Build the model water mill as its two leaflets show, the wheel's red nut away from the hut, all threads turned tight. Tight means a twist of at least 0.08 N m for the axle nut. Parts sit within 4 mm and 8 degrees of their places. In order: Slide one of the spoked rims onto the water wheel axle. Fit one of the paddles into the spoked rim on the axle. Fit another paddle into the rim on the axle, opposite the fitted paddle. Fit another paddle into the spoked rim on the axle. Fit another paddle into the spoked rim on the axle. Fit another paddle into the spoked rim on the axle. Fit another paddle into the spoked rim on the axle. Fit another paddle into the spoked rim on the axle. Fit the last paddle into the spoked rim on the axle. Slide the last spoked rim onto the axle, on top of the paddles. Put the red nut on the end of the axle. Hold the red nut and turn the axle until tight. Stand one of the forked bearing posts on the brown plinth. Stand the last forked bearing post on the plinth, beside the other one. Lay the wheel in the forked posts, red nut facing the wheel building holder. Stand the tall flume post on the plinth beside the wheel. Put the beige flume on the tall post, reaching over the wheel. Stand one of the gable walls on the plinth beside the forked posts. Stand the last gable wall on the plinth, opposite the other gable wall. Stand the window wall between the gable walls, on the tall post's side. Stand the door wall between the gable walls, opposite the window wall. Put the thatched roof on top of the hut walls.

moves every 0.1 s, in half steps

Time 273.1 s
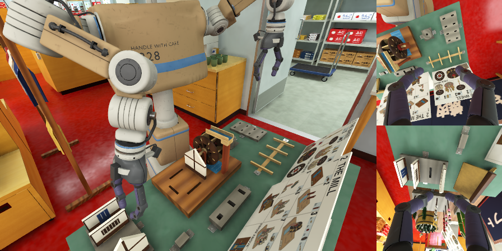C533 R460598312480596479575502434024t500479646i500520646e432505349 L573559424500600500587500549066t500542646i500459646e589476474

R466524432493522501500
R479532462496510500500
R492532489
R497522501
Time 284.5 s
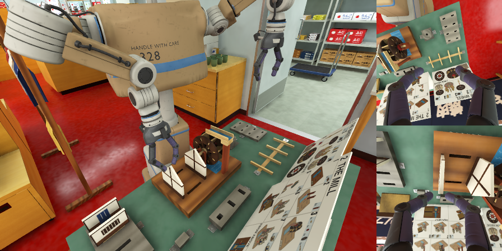C533 R480607359522595480567500574024t500479645i500520646e429507347 L573559424500600500587500549066t500542646i500459646e589476474

R434472445506436510500
R417486429506420510500e364500483
R413498425507414508500e373522492
R409512425506410505500e398526501
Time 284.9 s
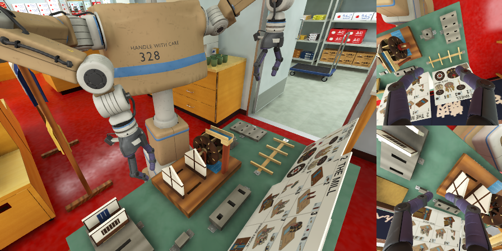C533 R464604346522598497521499598024t500479645i500520646e403507344 L572559424500600500587500549066t500542646i500459646e589476474

R409518425504406502500e429524506
R410526426502406496500e450530505
R415532430505410491500e477532501
R425536440502420488500e494536499
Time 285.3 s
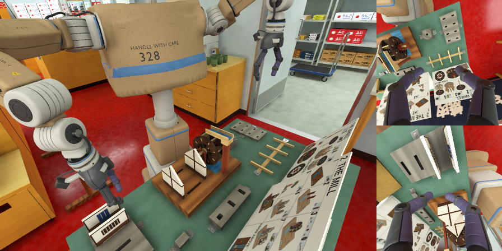C533 R445610331521597515457495590024t500479645i500520646e391512346 L572559424500600500587500549066t500542646i500459646e589476474

R444536452500434487500e512538495
R467534473498458490500e516532495
R487530491498482495500e517520498
R498518499e514512496
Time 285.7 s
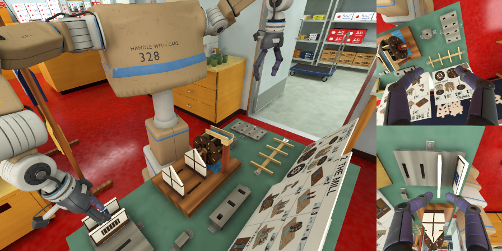C533 R437618324522595522430499571024t500479645i500520646e392518345 L572559423500600500587500549066t500542646i500459646e589476474

R499506502
hold
hold
R501498503
hold
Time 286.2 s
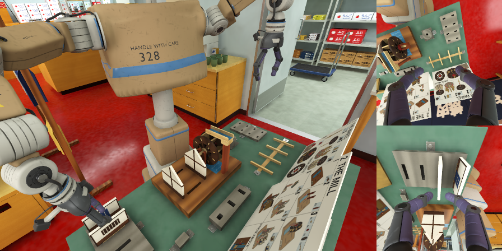C533 R437619324522595522430500571024t500479645i500520646e393519345 L572559423500600500587500549066t500542646i500459646e589476474

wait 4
R500496504
hold
hold
hold
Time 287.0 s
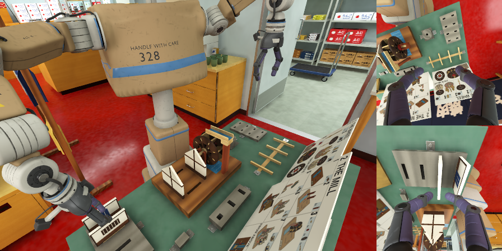C533 R437619324522595522430500571024t500479645i500520646e393519345 L572559423500600500587500549066t500542646i500459646e589476474

R499512502500498500500
R499526502
R499534502
R499534502
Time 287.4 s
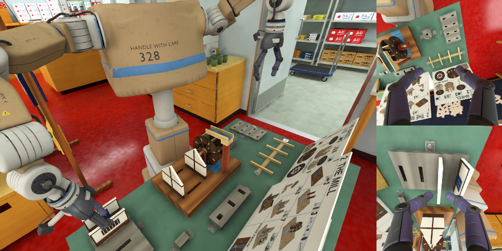C533 R437624324522595523429499571024t500479645i500520646e395522345 L572559423500600500587500549066t500542646i500459646e589476474

R499532502
R500528504t500504500i500496500
R500516504
R499504502i500496500
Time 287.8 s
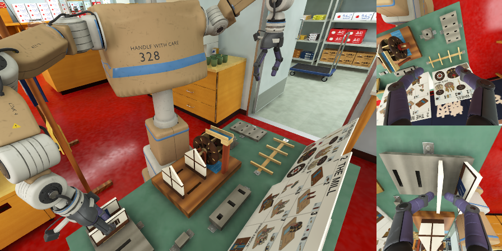C533 R437630324522595522429500571019t500482645i500517646e397526345 L572559423500600500587500549066t500542646i500459646e589476474

Rt500504500i500496500
Ri500496500
Rt500504500i500496500
Rt500504500i500496500
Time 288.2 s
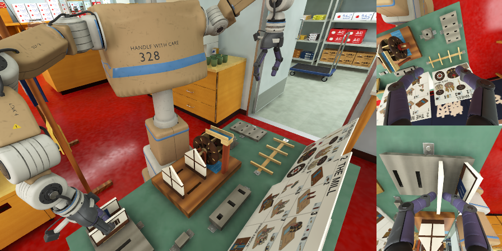C533 R437630324522595522429500571010t500486645i500513646e397526345 L572559423500600500587500549066t500542646i500459646e589476474

Ri500496500
Rt500504500i500496500
Rt500501500i500497499
Rt500507497i500488495
Rt500513493i500480489
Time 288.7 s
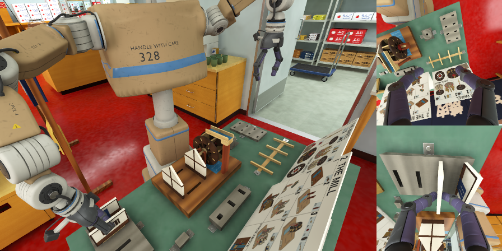C533 R437630324522595522429500571004t500489646i500510646e397526345 L572559423500600500587500549066t500542646i500459646e589476474

Rt500515492i500478488
Rt500515493i500478488
R499494502i500478489
R499482502
R500470504e490492502
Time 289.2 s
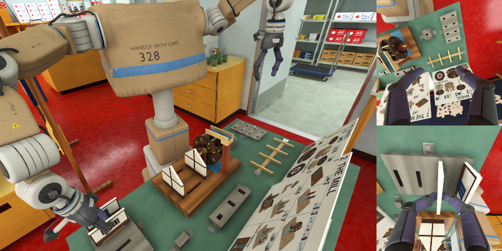C533 R437629324522595522429500571002t500490645i500509646e396526345 L572559423500600500587500549066t500542646i500459646e589476474

R501462503
R504456505
R525440509
R548426516
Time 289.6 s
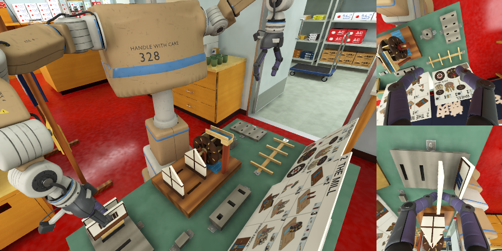C533 R439620325522595522429500571002t500490645i500509646e393521345 L572559423500600500587500549066t500542646i500459646e589476474

R568418525499500502500
R584418533
R596422541499500502500
R598430550499500502500
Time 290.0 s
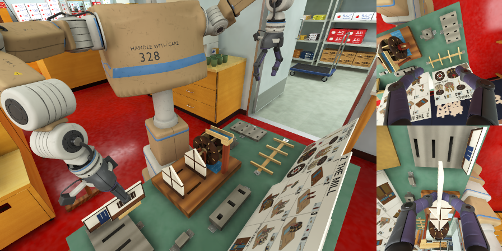C533 R456604330521596521430500571002t500491645i500509646e399513344 L572559423500600500587500549066t500542646i500459646e589476474

R600440555498500504500
R599454561498500504500
R601466569498500504500
R598480576498500504500
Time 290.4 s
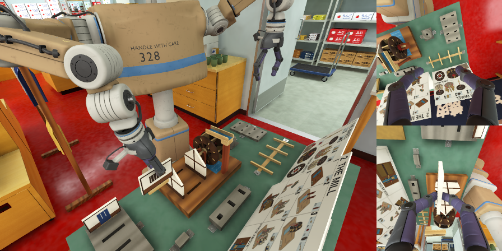C533 R477594342518596519430499571002t500491645i500509646e415509344 L573559424500600500587500549066t500542646i500459646e589476474

R595498582496500503500e594502518
R589516583496500503500e599506527
R576532574e587520528
R555542558
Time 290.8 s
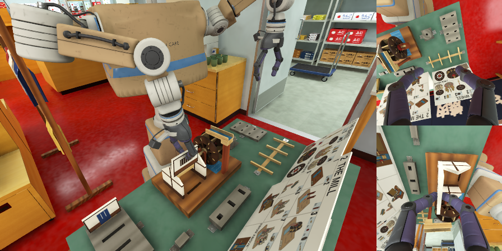C533 R496597358515597517430499571002t500491645i500509646e434510349 L573559424500600500587500549066t500542646i500459646e589476474

R530538534498500499500
R509532514
R499518502
hold
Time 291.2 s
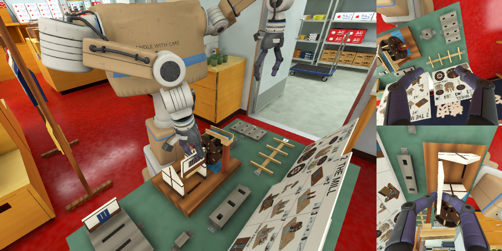C533 R501604363515597516430499571002t500491645i500509646e440515351 L573559424500600500587500549066t500542646i500459646e589476474

R497500501
hold
hold
hold
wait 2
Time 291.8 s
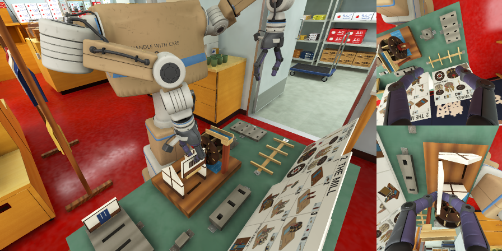C533 R501605363516597516430500571002t500491645i500509646e440515351 L573559424500600500587500549066t500542646i500459646e589476474

hold
R494498499
hold
hold
hold
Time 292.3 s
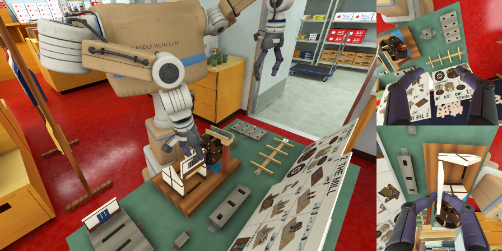C533 R501605362516597516430500571002t500491645i500509646e439515351 L573559424500600500587500549066t500542646i500459646e589476474

R497504501501498503500
R497510501
R497514501
R497514501
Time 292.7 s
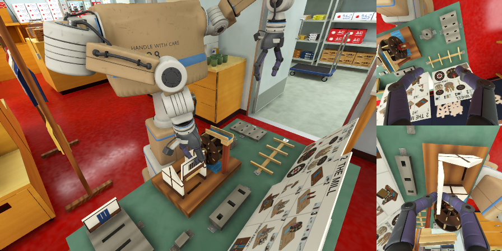C533 R501607362514598517429498570002t500491645i500509646e440517351 L573559424500600500587500549066t500542646i500459646e589476474

R498512504500500500500
R500508504
R500508504
R497512501
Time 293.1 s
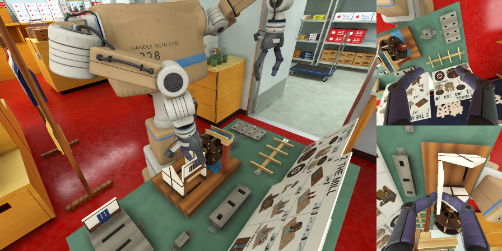C533 R501610363514598517429498570002t500491645i500509646e442518352 L573559424500600500587500549066t500542646i500459646e589476474

R494520499504500497500
R491530495505500494500
R491536495505500494500
R494540499
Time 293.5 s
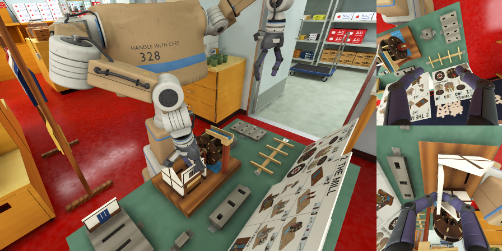C533 R500617362517596520429497570002t500491645i500509646e440523351 L573559424500600500587500549066t500542646i500459646e589476474

R497536501
R497532501
R497520501
hold
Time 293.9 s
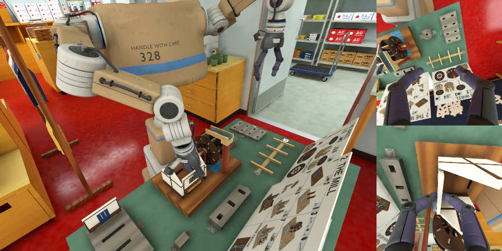C533 R501623362517596520429498570002t500491645i500509646e441528353 L573559424500600500587500549066t500542646i500459646e589476474

hold
hold
R497498501
hold
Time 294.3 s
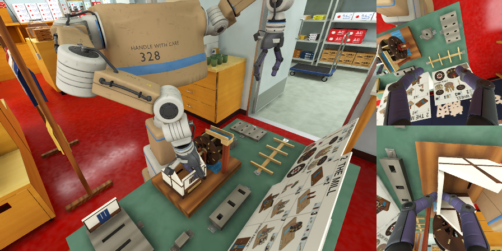C533 R501623362517596520429498570002t500491645i500509646e441528353 L573559424500600500587500549066t500542646i500459646e589476474

hold
hold
hold
R495500502
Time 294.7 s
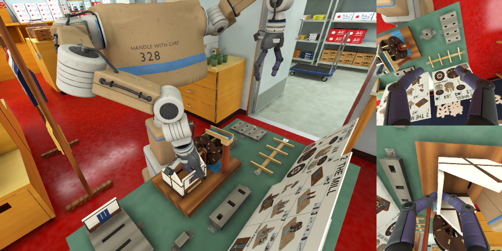C533 R501623362517596520429498570002t500491645i500509646e441528353 L573559424500600500587500549066t500542646i500459646e589476474

R496502500
R496502500
R496502503
R498502504
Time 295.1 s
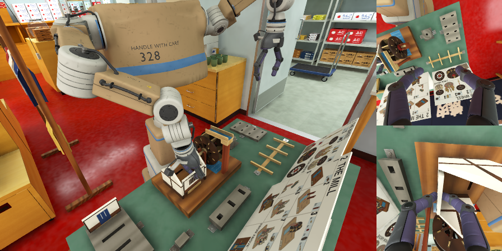C533 R500624362517596520429498570002t500491645i500509646e441529353 L573559424500600500587500549066t500542646i500459646e589476474

R500502504
R502500505
R502500505
R498500504
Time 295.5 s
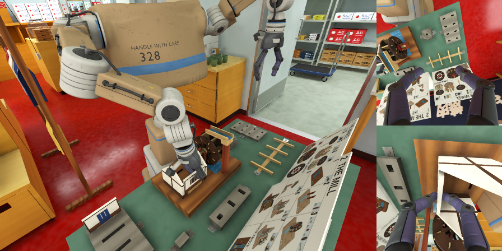C533 R501625363517596520429498570002t500491645i500509646e442529353 L573559424500600500587500549066t500542646i500459646e589476474

R494502499502500496500
R491502495505500496500
R489502492505500496500
R493502496
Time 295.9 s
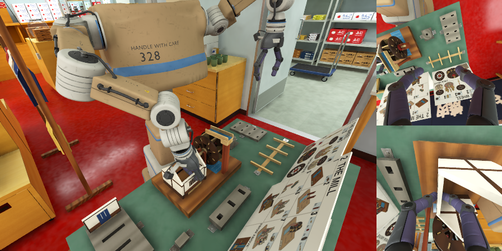C533 R500626361519596523429498570002t500491645i500509646e440530352 L573559424500600500587500549066t500542646i500459646e589476474

R496502500501500498500
hold
hold
hold
R497502501
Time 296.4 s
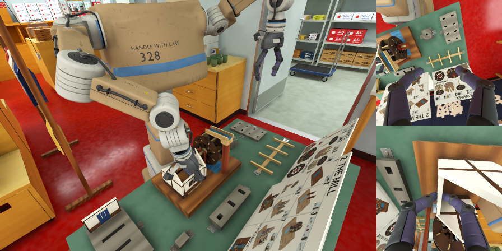C533 R500627362520595523429498570002t500491645i500509646e439531352 L573559424500600500587500549066t500542646i500459646e589476474

R497506501
R496506503
Rt500511495i500483492
R497500501t500504499i500494498
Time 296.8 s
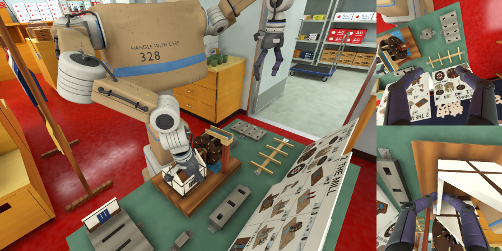C533 R500628362520595523429498570003t500490645i500509646e440532353 L573559424500600500587500549066t500542646i500459646e589476474

Rt500499500i500501500
Rt500497500i500503500
R496498500t500495500i500505500
Rt500491500i500509500
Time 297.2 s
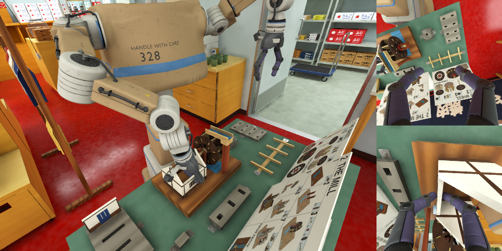C533 R500628361519595523429498570011t500486646i500514646e440532353 L573559424500600500587500549066t500542646i500459646e589476474

hold
Ri500505500
R496494503
R496476503
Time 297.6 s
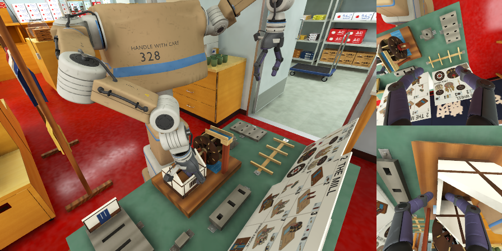C533 R500628362519595523429498570024t500479646i500520646e440532353 L573559424500600500587500549066t500542646i500459646e589476474

R496454500
R492434498
R486422493
R464414479503498499500
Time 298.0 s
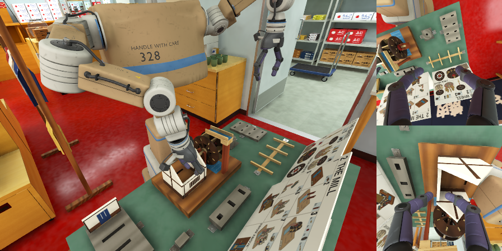C533 R498614360520595522429498570024t500479646i500520646e436524350 L573559424500600500587500549066t500542646i500459646e589476474

R441410467505498498500
R419422457506498501500
R405440452506498501500
R395460451
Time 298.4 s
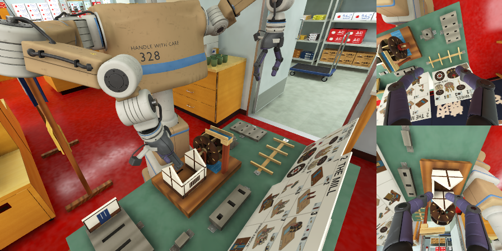C533 R482599351520595525428497569024t500479646i500520646e419514345 L573559424500600500587500549066t500542646i500459646e589476474

R386476454e409474493
R382492454
R385504457
R385518462
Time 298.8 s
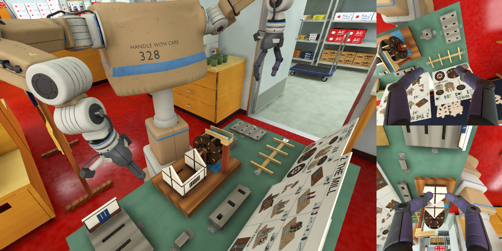C533 R457599342521594526428496569024t500479646i500520646e399511344 L572559424500600500587500549066t500542646i500459646e590476474

R387526465
R387536470497502501500
R391546474496504500500
R407556483494502499500
